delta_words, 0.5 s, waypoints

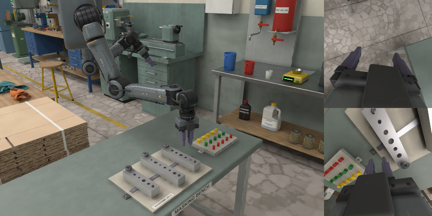R 99 624 1071, -1 100 0, -95 -1 -33, 25. L -87 441 1844, 54 82 16, 28 0 -96, 94. Base. Camera 1526, -1 39 92, 100 2 0

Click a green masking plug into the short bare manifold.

R right 96 down 10 away 65 ccw 27 L right 0 B500500500
